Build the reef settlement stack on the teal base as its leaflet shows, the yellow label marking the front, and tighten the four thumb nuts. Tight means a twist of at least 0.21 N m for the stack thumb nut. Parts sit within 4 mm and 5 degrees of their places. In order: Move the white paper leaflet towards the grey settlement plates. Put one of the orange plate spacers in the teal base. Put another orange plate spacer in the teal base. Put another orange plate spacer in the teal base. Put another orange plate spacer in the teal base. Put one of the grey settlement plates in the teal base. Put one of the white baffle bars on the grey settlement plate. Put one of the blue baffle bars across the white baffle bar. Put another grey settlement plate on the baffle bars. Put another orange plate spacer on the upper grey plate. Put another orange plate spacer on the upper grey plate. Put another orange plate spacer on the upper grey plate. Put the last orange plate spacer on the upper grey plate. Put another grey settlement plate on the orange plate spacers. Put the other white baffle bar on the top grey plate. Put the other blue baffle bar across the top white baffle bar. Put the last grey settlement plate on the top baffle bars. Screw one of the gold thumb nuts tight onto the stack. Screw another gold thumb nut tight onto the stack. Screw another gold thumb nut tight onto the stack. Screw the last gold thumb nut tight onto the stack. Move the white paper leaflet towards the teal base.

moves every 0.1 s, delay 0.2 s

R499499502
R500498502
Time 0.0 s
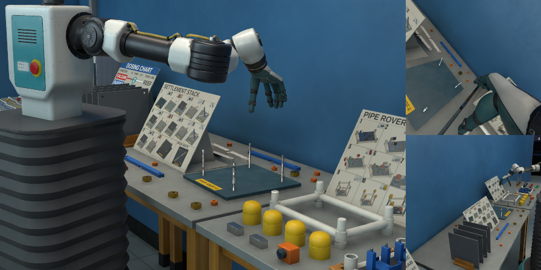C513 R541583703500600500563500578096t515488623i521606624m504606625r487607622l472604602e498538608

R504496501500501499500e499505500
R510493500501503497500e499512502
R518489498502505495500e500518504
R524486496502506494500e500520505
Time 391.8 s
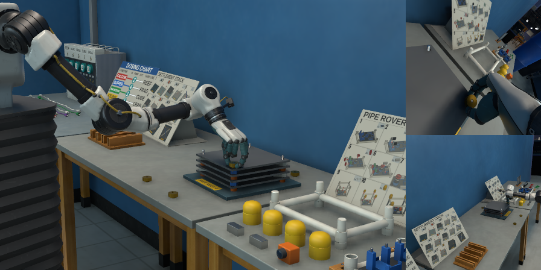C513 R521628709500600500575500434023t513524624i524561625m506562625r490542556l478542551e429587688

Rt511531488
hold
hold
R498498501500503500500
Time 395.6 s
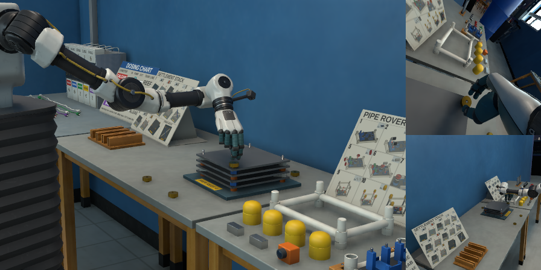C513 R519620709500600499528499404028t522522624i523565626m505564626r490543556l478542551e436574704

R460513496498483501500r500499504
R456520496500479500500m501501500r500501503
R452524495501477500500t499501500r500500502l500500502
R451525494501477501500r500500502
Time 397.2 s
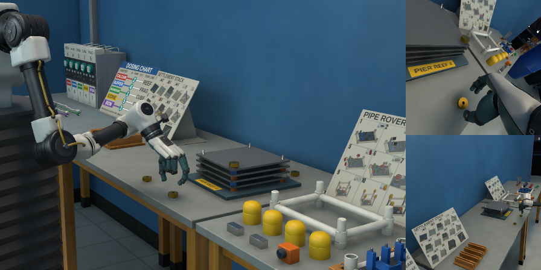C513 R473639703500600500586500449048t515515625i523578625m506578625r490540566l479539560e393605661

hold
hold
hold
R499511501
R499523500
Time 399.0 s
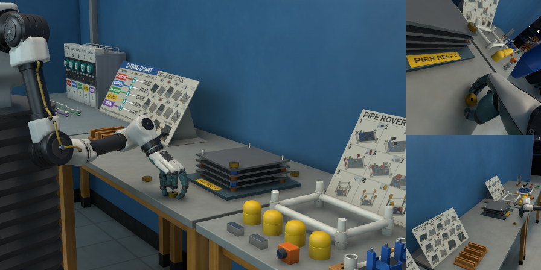C513 R473651703500600500586500449036t515520625i523571625m506571625r490540566l479539560e390606663

Rt500507499i500495500m500495500
Rt500506500i500497500m500495500
Rt500501500i500499500m500499500
Rt501507499i500497499m500498499r500500499l500500499
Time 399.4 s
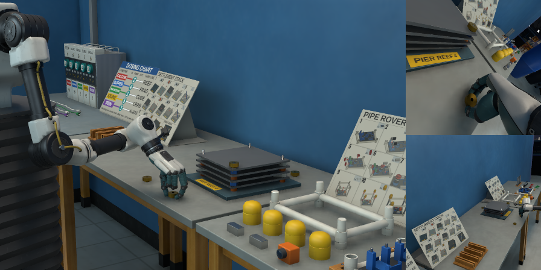C513 R473651703500600500586500449027t515524625i523567626m506566626r490540566l479539560e390606663

Rt501512497i499494498m500495498r500500497l500500497
R500497501t501516496i499492498m500493497
R501483502r500500497l501500497
R503466507500498500500t501516496i499491498m499492497r500500497l501501498
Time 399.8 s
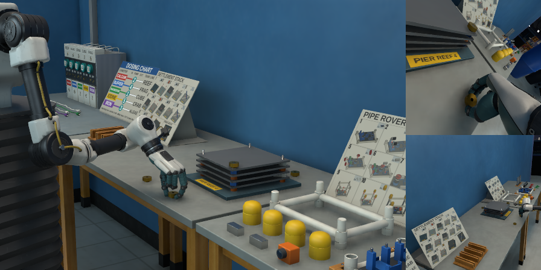C513 R473651702500600500586500449025t515525625i524566625m506565625r490540564l479539557e390606663

R511458523500491500500l501501498
R520459540500483500500r500500497l500500498
R526461550500479500500
R527462553500478500500t502516496r500501497l500500498
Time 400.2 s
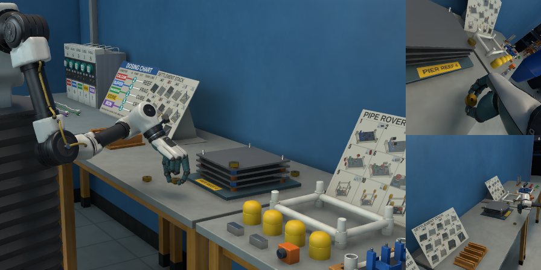C513 R477637711500600500591500460024t514526625i524565626m506564625r490540561l479540555e395605668

R525463553500478500500
R524463553501478499500
R524467553501478499500m500493498r500501498l500501498
R523474552500478499500
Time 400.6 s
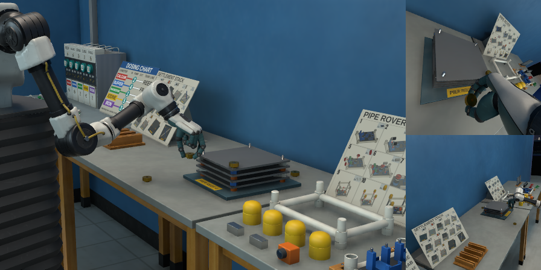C513 R487624730499600500599501486024t515526625i524565626m506564625r490541558l479540553e403603682

R518490541500482499500
R511505526501488500500r500502499l500501499
R504509511
R500503503
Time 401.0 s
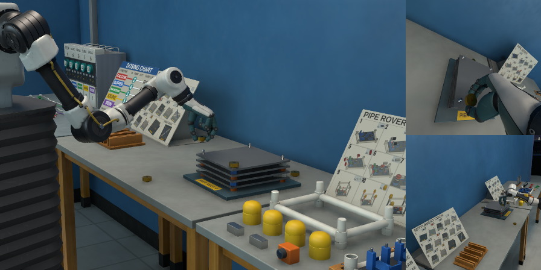C513 R496617748500600499599500513024t515526625i524565626m506564626r490541556l478541551e412597698

R498499499500500499500
hold
hold
R499505500
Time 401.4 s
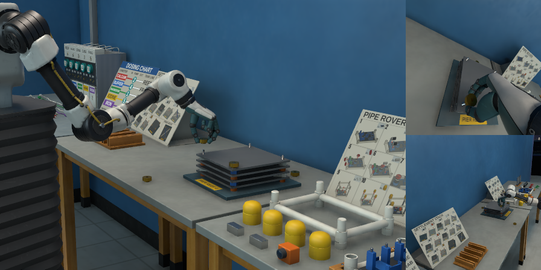C513 R497619750500600500599500516024t515526625i524565626m506564626r490543556l478542551e412596699

R500511499
R499513499
R499510499
R499507500
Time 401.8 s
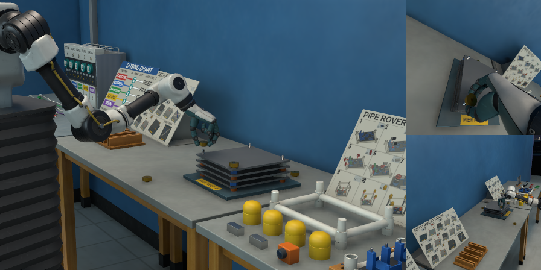C513 R497623750500600500599500516024t515526625i524565626m506564626r490543556l478542551e411597699

R499506500
R498504500
hold
hold
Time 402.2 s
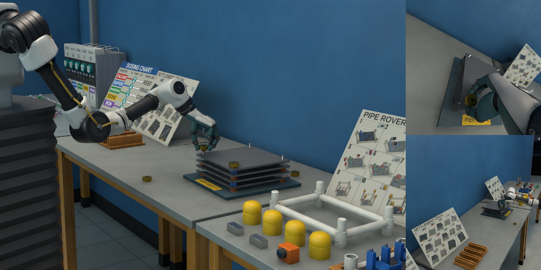C513 R497625750500600500599500516024t514525625i524565626m506564626r490543556l478542551e411597698

hold
R499497500
hold
R499499500
R498502500
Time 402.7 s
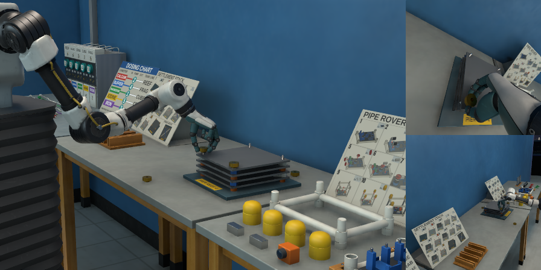C513 R497627750500600500599500516024t515525625i524565626m506564626r490543556l478542551e410598698

R498503500500514500500
R499501500500535500500
R499501500500551500500
R499500501500556500500t503515496m500494498
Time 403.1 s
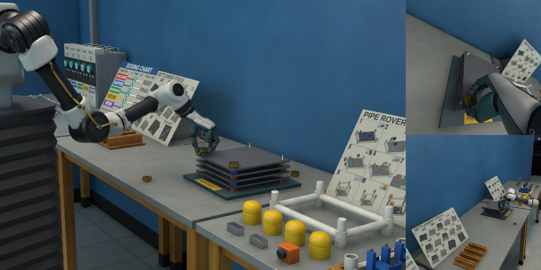C513 R497627750500600501600500495024t514525625i524565626m506563625r490543556l478542551e410597703

R506500503499540500500t502507499i499496499m500497499
R517498507499512500500t501500500i500501500m500501500
R525497506500491500500t502499500i500504500m500503500
R528497499500484499500t503500499i501508500m500505500
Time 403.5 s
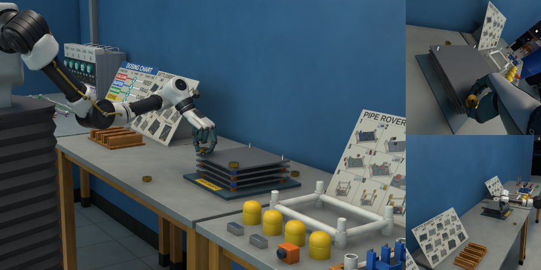C513 R499628751500600500585500447027t512521625i523562625m506563625r490543556l478542551e414588716

R523498491500483499500t500495499i500513500m500513500r500498502l500499502
R516498485500483499500t499493499i500512500m500512500r500499504l500499503
R506498484500483500500r500497505l501498506
R498498484500483500500r500499506l500499504
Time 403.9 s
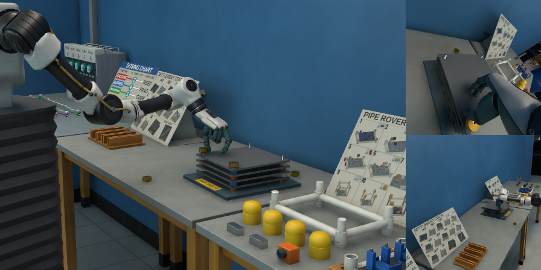C513 R508627751500600500593500464041t517517625i524573625m506572625r490542557l478541552e418586714

R490499487500482500500t494495500m501501500
R483500493500482500500t493493500r500500504l500500502
R479500502500482500500
R479499511500483500500t498492500r500500502
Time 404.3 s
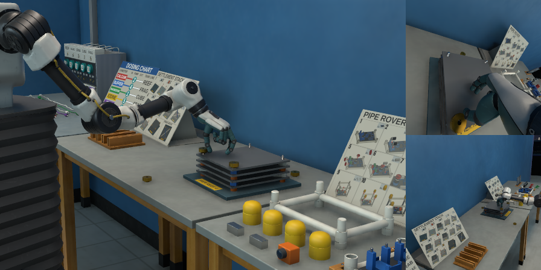C513 R507627745500600500600500490046t514518624i524579625m506578625r490540564l478540557e417593701

R484499518500484500500t500496500l501500501
R491499522500486500500t502498500l501500501
R500498522500491500500t503500500
R509498519t504503501l500499501
